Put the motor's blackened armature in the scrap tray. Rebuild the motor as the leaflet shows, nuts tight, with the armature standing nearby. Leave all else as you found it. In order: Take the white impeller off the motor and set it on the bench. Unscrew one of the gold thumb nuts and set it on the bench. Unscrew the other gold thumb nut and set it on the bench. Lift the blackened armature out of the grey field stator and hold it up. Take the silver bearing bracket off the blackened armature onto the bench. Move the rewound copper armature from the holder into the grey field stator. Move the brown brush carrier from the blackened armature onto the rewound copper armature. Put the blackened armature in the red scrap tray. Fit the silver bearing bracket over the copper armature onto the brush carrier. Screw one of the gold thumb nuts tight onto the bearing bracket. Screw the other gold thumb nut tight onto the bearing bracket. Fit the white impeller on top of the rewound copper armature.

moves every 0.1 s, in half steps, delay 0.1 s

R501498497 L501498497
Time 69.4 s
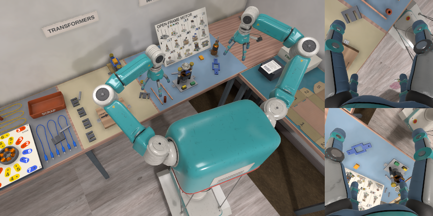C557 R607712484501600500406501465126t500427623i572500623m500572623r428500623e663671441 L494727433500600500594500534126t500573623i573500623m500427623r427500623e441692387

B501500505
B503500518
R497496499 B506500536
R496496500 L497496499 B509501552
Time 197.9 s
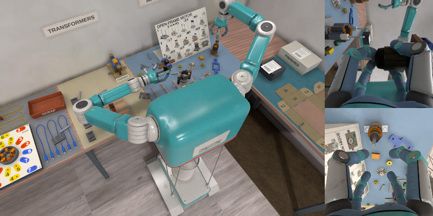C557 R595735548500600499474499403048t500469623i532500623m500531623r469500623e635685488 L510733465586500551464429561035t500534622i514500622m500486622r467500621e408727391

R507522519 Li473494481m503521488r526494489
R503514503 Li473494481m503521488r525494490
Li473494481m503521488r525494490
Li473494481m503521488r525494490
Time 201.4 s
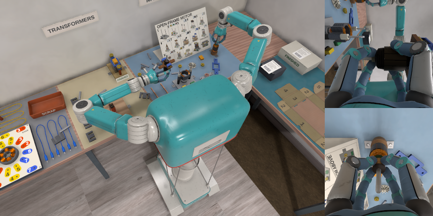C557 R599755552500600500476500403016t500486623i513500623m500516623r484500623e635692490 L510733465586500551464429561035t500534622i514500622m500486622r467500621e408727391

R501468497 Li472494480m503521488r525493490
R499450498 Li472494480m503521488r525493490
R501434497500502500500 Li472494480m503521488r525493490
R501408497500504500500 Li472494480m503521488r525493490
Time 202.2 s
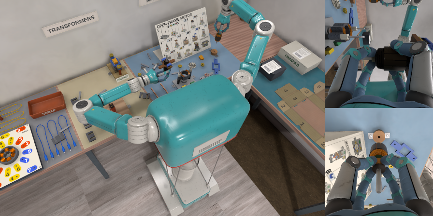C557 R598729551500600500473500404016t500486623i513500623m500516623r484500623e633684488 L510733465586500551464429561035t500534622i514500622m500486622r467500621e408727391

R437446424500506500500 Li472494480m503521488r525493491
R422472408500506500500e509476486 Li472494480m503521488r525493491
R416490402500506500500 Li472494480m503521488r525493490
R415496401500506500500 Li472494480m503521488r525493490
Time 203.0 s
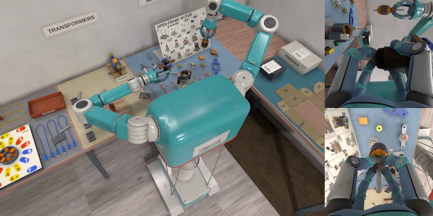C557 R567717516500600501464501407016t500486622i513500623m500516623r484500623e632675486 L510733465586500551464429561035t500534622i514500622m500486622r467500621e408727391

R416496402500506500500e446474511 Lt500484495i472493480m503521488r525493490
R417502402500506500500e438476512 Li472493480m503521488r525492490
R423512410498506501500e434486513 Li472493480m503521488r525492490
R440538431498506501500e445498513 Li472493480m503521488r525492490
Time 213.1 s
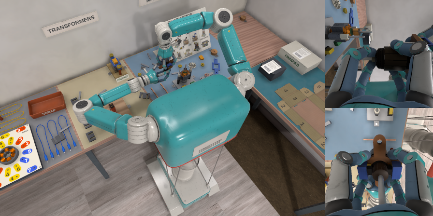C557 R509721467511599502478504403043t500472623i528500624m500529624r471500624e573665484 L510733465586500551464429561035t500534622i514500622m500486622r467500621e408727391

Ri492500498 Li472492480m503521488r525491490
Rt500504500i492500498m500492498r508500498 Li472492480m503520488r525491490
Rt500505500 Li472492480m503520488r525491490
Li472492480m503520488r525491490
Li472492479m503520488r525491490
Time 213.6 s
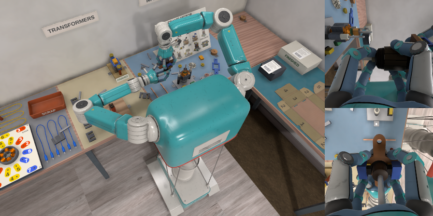C557 R509721467511599502478504403042t500473624i527500624m500528624r472500624e573665484 L510733465586500551464429561035t500535622i514500622m500486622r467500621e408727391

R501494497500500504500 Li472492480m503520489r525491490
R500490496497500510500 Li472492480m503520489r525491490
R502486495496500512500 Li472492480m503520489r525491490
R502480495496500512500 Li472492480m503520488r525491490
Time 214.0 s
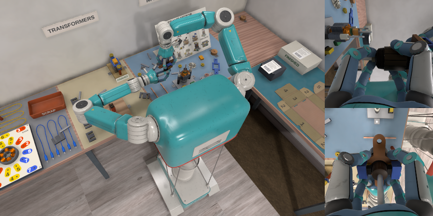C557 R509720466505600500478501403042t500473624i527500624m500528624r472500624e576665485 L510733465586500551464429561035t500534622i514500622m500486622r467500621e408727391

R500474496497500510500 Li472492480m503521488r525491490
R499470496 Li472492480m503521488r525491490
R499466496 Li472492480m503520488r525491490
R501458497 Li472492480m503520488r525491490
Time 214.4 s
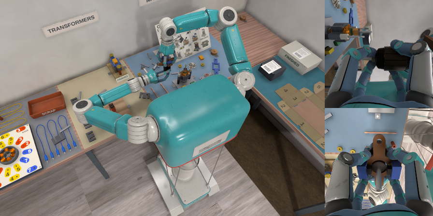C557 R509715466501600499478499403042t500473624i527500624m500528624r472500624e578664485 L510733465586500551464429560035t500534622i514500622m500486622r467500621e408727391

R501446497 Li472492480m503520488r525491490
R501436497501500502500 Li472492480m503520488r525491490
R508434503 Li472492480m503520489r525491490
R522444511 Li472492480m503520489r525491490
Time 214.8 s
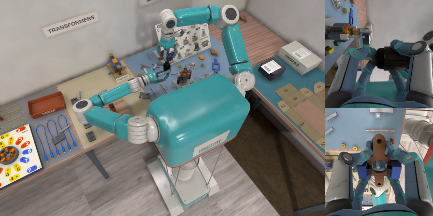C557 R509704466500600499478499403042t500473624i527500624m500528624r472500624e578660482 L510733465586500551464429560035t500534622i514500622m500486622r467500621e408727391

R542460524 Li472492480m503520489r525491490
R567480538 Li472492480m503521488r525491490
R584494548 Li472492480m503521488r525491490
R590498552500502500500 Li472492480m503520488r525491490
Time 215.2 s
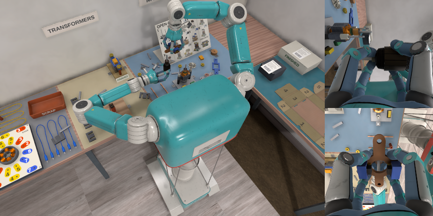C557 R519697473500600499477499403042t500473624i527500624m500528624r472500624e586658483 L510733465586500551464429561035t500534622i514500622m500486622r467500621e408727391

R587510549 Li472492480m503520488r525491490
R578530544 Li472492480m503520488r525491490
R559558535 Li472492480m503520488r525491490
R532582520e542532513 Li472492480m503520489r525491490
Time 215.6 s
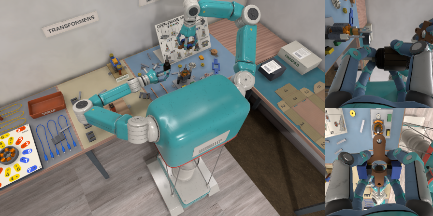C557 R537702483500600499477499403042t500473624i527500624m500528624r472500624e605663487 L510733465586500551464429561035t500534622i514500622m500486622r467500621e408727391

R511598506 Li472492480m503520489r525491490
R504602499 Li472492480m503520489r525491490
R502600499 Li472492480m503521488r525491490
R500590500 Li472492480m503521488r525491490
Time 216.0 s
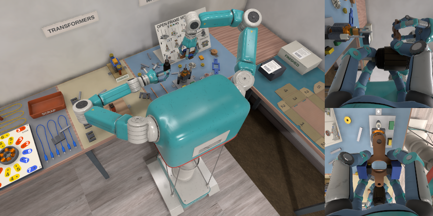C557 R539723485500600499477499403042t500473624i527500624m500528624r472500624e611670491 L510733465586500551464429561035t500534622i514500622m500486622r467500621e408727391

R501574497 Li472492480m503520488r525491490
R501554497 Li472492480m503520488r525491490
R501538497 Li472492480m503520488r525491490
R499528498 Li472492480m503520488r525491490
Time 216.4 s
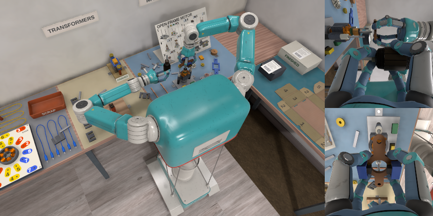C557 R539739485500600499477499403042t500473624i527500624m500528624r472500624e611678494 L510733465586500551464429561035t500534622i514500622m500486622r467500621e408727391

R501518497 Li472492480m503520489r525491490
R501508497 Li472492480m503520489r525491490
Li472492480m503520489r525491490
Li472492480m503521488r525491490
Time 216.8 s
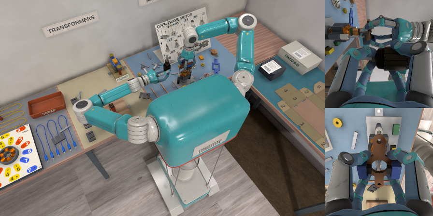C557 R539743485500600499477499403042t500473624i527500624m500528624r472500624e610680495 L510733465586500551464429561035t500534622i514500622m500486622r467500621e408727391

Li472492480m503521488r525491490
R501496497504502499500 Li472492480m503520488r525491490
R499498498507504497500 Li472492480m503520488r525491490
R499502498507504497500 Li472492480m503520488r525491490
R499504498 Li472492480m503520488r525491490
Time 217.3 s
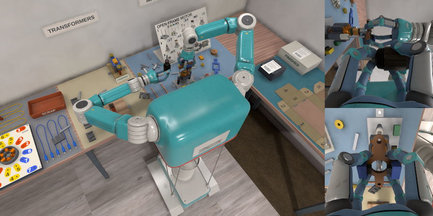C557 R539743485502600503475503403042t500473624i527500624m500528624r472500624e609680495 L510733465586500551464429560035t500534622i514500622m500486622r467500621e408727391

R499504498 Li472492480m503520489r525491491
R501506497 Li472492480m503520489r525491490
Li472492480m503520489r525491490
Li472492480m503521488r525491490
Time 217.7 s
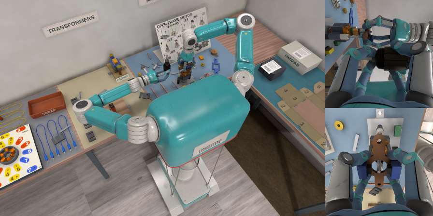C557 R539745485502600503475504403042t500473624i527500624m500528624r472500624e608680495 L510733465586500551464429561035t500534622i514500622m500486622r467500621e408727391

Li472492480m503521488r525491490
Li472492480m503520488r525491490
Li472492480m503520488r525491490
R500500500 Li472492480m503520488r525491490
R500506500 Li472492480m503520488r525491490
R501514497 Li472492480m503520489r525491491
R501518497 Li472492480m503520489r525491490
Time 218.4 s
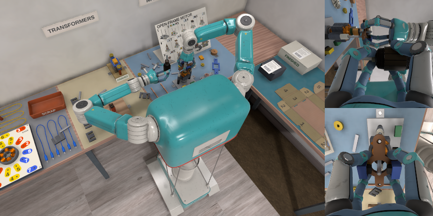C557 R539746485502600503475504403042t500473624i528500624m500528624r472500624e608681495 L510733465586500551464429560035t500534622i514500622m500486622r467500621e408727391

R501520497 Li472492480m503520489r525491490
R501522497 Li472492480m503521488r525491490
R500522500 Li472492480m503521488r525491490
R500520500e496504501 Li472492480m503520488r525491490
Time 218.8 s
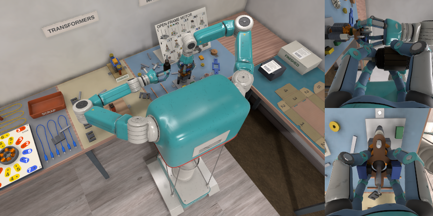C557 R539751485502600503475504403042t500473624i527500624m500528624r472500624e608683496 L510733465586500551464429560035t500534622i514500622m500486622r467500621e408727391

R501516497 Li472492480m503520488r525491490
R501512497 Li472492480m503520488r525491490
R502508499 Li472492480m503520488r525491490
Li472492480m503520489r525491491
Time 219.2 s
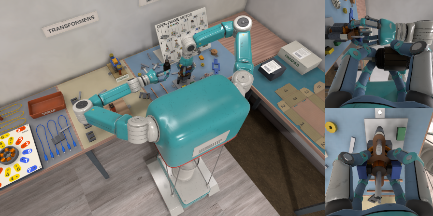C557 R539755485502600503475504403041t500473624i528500624m500528624r472500624e607684496 L510733465586500551464429561035t500534622i514500622m500486622r467500621e408727391

Li472492480m503520489r525491491
Li472492480m503520489r525491491
Li472492480m503520488r525491490
Rt500493499i505500500m500505500r495500500 Li472492480m503521488r525491490
Rt500494499i504500500 Li472492480m503521488r525491490
Rt500495498i504500499 Li472492480m503520488r525491490
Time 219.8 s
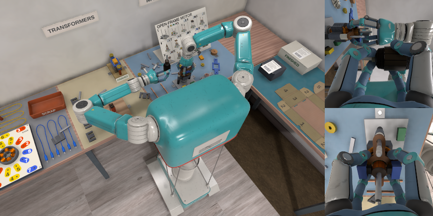C557 R539755485502600503475504403045t500471624i529500624m500530624r470500624e607685496 L510733465586500551464429560035t500534622i514500622m500486622r467500621e408727391

R499498498t500492500i504500500m500505500r495500500 Li472492480m503520488r525491490
Rt500494500i505500499m500504499r496500499 Li472492480m503520488r525491490
Rt500496500 Li472492480m503520488r525491490
Rt500499500 Li472492480m503520489r525491490
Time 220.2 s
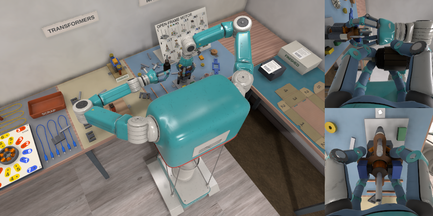C557 R539755485502600503475504403059t500463623i534500624m500535624r465500624e607685496 L510733465586500551464429561035t500534622i514500622m500486622r467500621e408727391

Rt500501500i502500500 Li472492480m503520489r525491490
Li472492480m503520489r525491490
Li472492480m503521488r525491490
Li472492480m503521488r525491490
Li472492480m503520488r525491490
Li472492480m503520488r525491490
R501488497 L494494496499498503500i472492480m503520488r525491490
R501476497 L484494491499498507500i472492480m503520488r525491490
R501458497 L463490483495498515500i472492480m503520488r525491490
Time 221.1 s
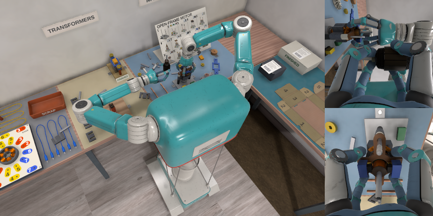C557 R539753485502600503475504403059t500463623i536500623m500536623r464500623e607684496 L508733464585502552465429561035t500534622i514500622m500486622r467500621e407724390

R502440499 L438486473491498527500i472492480m503520489r525491490
R504424499 L420482467488496535500i472492480m503520489r525491490
R506414498 L412480464487494538500i472492480m503520489r525491490
R511414500 L414480463488494535500i472492480m502520488r525491490e508350434
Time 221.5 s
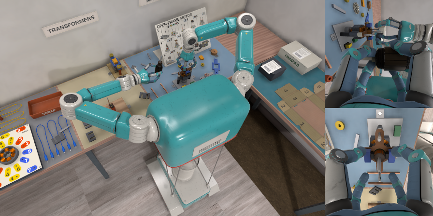C557 R539741485502600503475504403059t500463623i536500623m500536623r464500623e609679494 L495732459582523553478427565035t500534622i514500622m500486622r467500622e403703383

R528422506499500503500 L416480467488494535500i472492480m502521488r525491490e522370437
R543434511495498504500 L418484466487496538500i472492480m502521488r525491490e529386439
R546452512 L417482464488496539500i472492480m502520488r525491490e535400436
R533470508496500501500 L410482463486494540500i472492480m502520488r525491490e537416436
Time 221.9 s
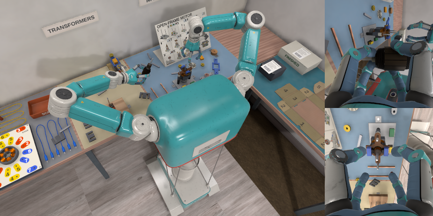C557 R546726487500600501475501403059t500463623i536500623m500536623r464500623e616673491 L477730452570548553495430571035t500534622i514500622m500486622r467500622e406674368

R519484503 L403482461485494543500i472492480m502520488r525491490e535434436
L403484461485494543500i472492480m502520489r525491490e527454439
L403484461486494545500i472492480m502520489r525491490e521472444
L403484461486496545500i472492480m502520489r525491490e510492449
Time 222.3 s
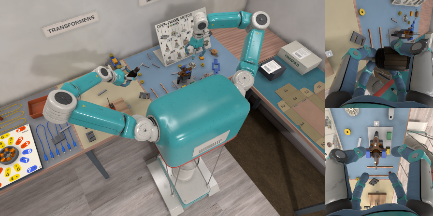C557 R549723488500600500475500403059t500463623i536500623m500536623r464500623e621673489 L456728443549572549512439578035t500534622i514500622m500486622r467500622e413660354

L401484462486496545500i472492480m502520488r525491490e500510452
L401486462484494545500i472492480m502521488r525491490e492522458
L399484463484494547500i473492480m502521488r525491490e488530464
L401484462486494546500i473492480m502520488r525491490e486534471
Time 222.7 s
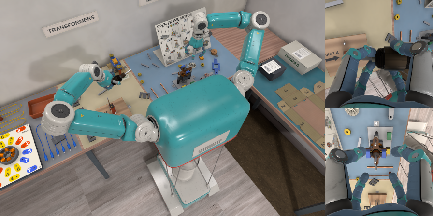C557 R549723488500600500475500403059t500463623i536500623m500536623r464500623e621673489 L434726435521588541526454585035t500534622i514500622m500486622r467500622e413661343

L405486463487494542500i473492480m502520488r525491490e487536477
L411486467488496539500i473492480m502520488r525491490e488532481
L431488474489496532500i473492480m502520489r525491490e490526491
L455490484494498522500i473492480m502520489r525491490e494516496
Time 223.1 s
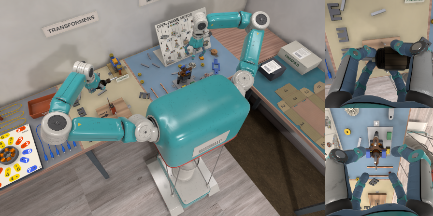C557 R549723488500600500475500403059t500463623i536500623m500536623r464500623e621673489 L414724427493594533535471589035t500534622i514500622m500486622r467500622e410669338

L477492492496500512500i473492481m502520489r525491490e497506499
L492494497i473492481m502520489r525491490e498504501
Li473492480m502520488r525491490
Li473492480m502520488r525491490
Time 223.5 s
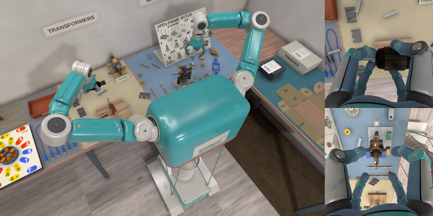C557 R549723488500600500475500403059t500463623i536500623m500536623r464500623e621673489 L410723426485594531536476590035t500534622i514500622m500486622r467500622e409671337

Li473492481m502520489r525491490
Li473492481m502520489r525491490 B500500497
Li473492481m502520489r525491490 B499500491
Li473492481m502520489r525491490 B498500482
Li473492481m502520489r525491490 B498500472
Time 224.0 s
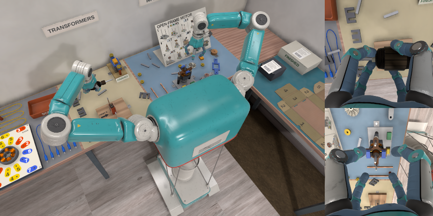C557 R550723488500600500474500403059t500463623i536500623m500536623r464500623e622673488 L410723427485594531537476590035t500534622i514500622m500486622r467500622e409671338

R505496496 Li473492481m502520488r525491490 B498499463
Li473492481m502520488r525491490 B497498456
L501496502i473492481m502520488r525491490 B496497449
R502498499 Li473492481m502520489r525491490 B495495442
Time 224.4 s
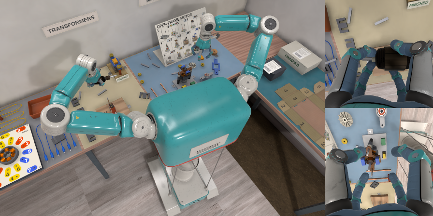C557 R560723485500600500465500406059t500463623i536500623m500536623r464500623e632673479 L415723438488594532545476586035t500534622i514500622m500486622r467500622e405671350

L503494501i473492481m502520489r525491490 B495494436
Li473492481m502520489r525491490 B495492429
Li473492481m502520489r525491490 B494491422
Li473492481m502520488r525491490 B494489416
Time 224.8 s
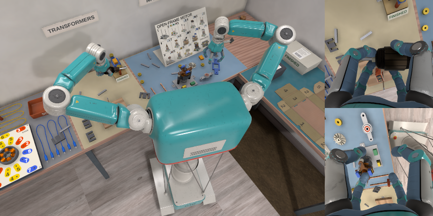C557 R577723478500600500450500413059t500463623i536500623m500536623r464500623e647673460 L426723456494594534559476577035t500534622i514500622m500486622r467500622e402671371

R501498497 L502496499i473492481m502520488r525491490 B494486411
Li473492481m502520488r525491490 B495484407
Li473492481m502520489r525491490 B496483403
R502498499 Li473492481m502520489r525491490 B497481402
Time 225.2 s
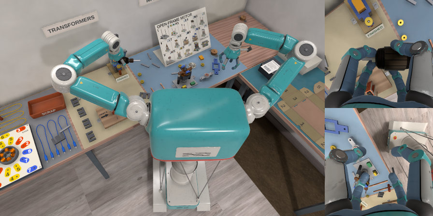C557 R597723465500600500433500426059t500463623i536500623m500536623r464500623e661673433 L445723477501594534574476563035t500534622i514500622m500486622r467500622e403671399

L502496499499500498500i473492481m502520489r525491490 B497478407
Li473492481m502520489r525491490 B496476411
Li473492481m502520488r525491490 B496473416
Li473492481m502520488r525491490 B496471418
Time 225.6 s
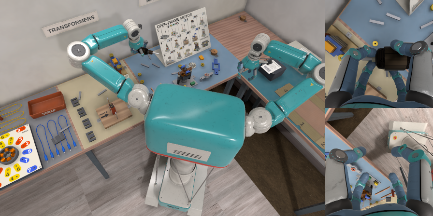C557 R617724447500600500416500446059t500463623i536500623m500536623r464500623e670673399 L472723497510594532588476542035t500534622i514500622m500486622r467500622e412671432

Li473492481m502520488r525491490 B497469421
Li473492481m502520489r525491490 B496467428
R500496500 Li473492481m502520489r525491490 B496464438
Li473492481m502520489r525491490 B496462445
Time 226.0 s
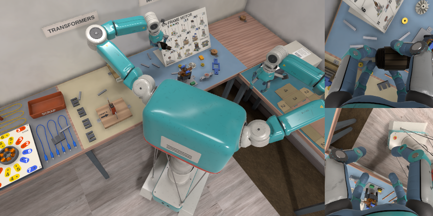C557 R630724428500600500406500466059t500463623i536500623m500536623r464500623e671673369 L500723509517594529595476521035t500534622i514500622m500486622r467500622e426671459

Li473492481m502520489r525491490 B497460449
L502496499i473492481m502520488r525491490 B497459462
R501498502 L497496499i473492481m502520488r525491490 B497457474
Lt500484495i473492481m502520488r525491490 B496456480
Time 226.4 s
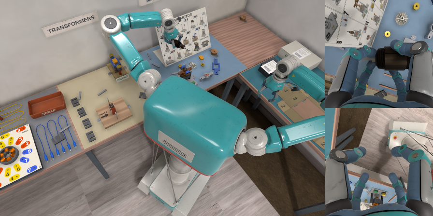C557 R637724415500600500402500480059t500463623i536500623m500536623r464500623e668673350 L521723514521594526597476507035t500534622i514500622m500486622r467500622e440671476

Li473492481m502520489r525491490 B496455484
L499494496i473492481m502520489r525491490
Li473492481m502520489r526491490 B492454497
R498498501 L497496499i473492482m502520489r526491490 B481453512
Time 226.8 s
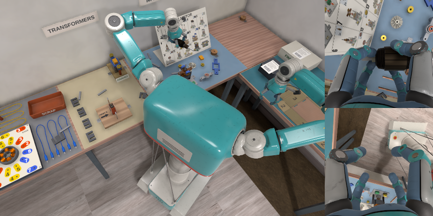C557 R638723411500600500401500485059t500463623i536500623m500536623r464500623e667673345 L526723515523594525597476502035t500534622i514500622m500486622r467500622e444671481

Li473492482m502520489r526491490 B466455506
Li473492481m502520488r526491490 B453458505
Li473492481m502521488r526491490 B444460512
Li473492481m502521488r526491490 B438462517
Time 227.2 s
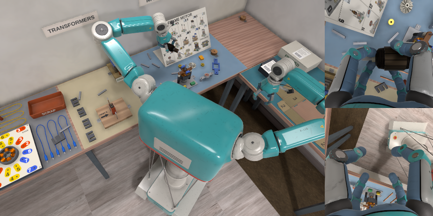C557 R628723410500600500403500475059t500463623i536500623m500536623r464500623e663673347 L506723502520594527596476512035t500534622i514500622m500486622r467500622e428671460

R497498499 L496496500i473492481m502520488r526491490 B433464520
Li473492482m502520489r526491490 B433466521
R499498498 Li473492482m502520489r526491490 B436469519
Li473492481m502520488r526491489 B443472515
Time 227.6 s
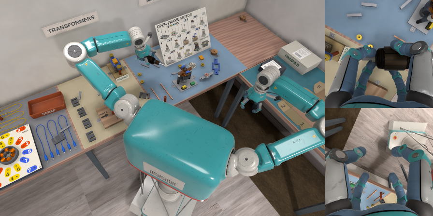C557 R609723397500600500407500464059t500463623i536500623m500536623r464500623e652673340 L477723475517594530594476523035t500534622i514500622m500486622r467500622e404671424

Li473492481m502521488r526491490 B453473510
Li473492481m502521488r526491490 B465474502
Li473492482m502520489r526491490 B479475493
Li473492482m502520489r526491490
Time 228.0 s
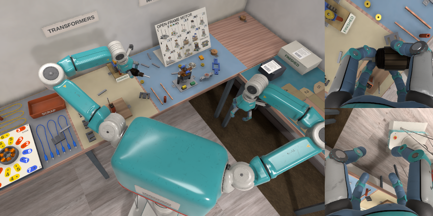C557 R595723387500600501410500456059t500463623i536500623m500536623r464500623e643673334 L457723453514594531592476531035t500534622i514500622m500486622r467500622e390671396

R503500503 L504498505i473492481m502520488r526491489
Li473492481m502521488r526491489
Li473492481m502521488r526491489
Li473492482m502520489r526491490
